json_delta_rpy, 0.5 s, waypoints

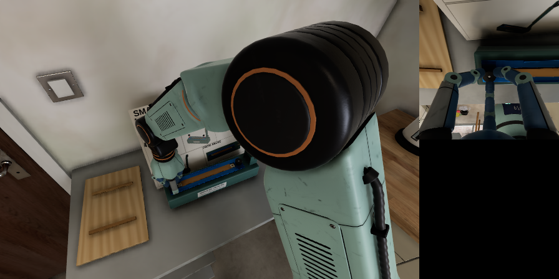R 410 202 87, 0 0 -100, -41 -91 0, 19, tips 0 -17 146, 16 8 146, -14 10 146. Base. Camera 49 186 635, 68 -21 -71, -30 -96 0

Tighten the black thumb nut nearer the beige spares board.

{"arm": {"position": {"x": 0.9, "y": -0.2, "z": -0.2}, "rotation": {"roll": 0.0, "pitch": 0.1, "yaw": -19.6}, "grip": 0.03, "thumb": {"thumb_x": 0.0, "thumb_y": 12.0, "thumb_z": -6.0}, "index": {"index_x": -18.7, "index_y": -4.9, "index_z": -9.0}, "middle": {"middle_x": 12.5, "middle_y": -13.3, "middle_z": -7.9}}, "base": {"forward": 0.0, "left": -0.1, "turn_left": 0.0}}
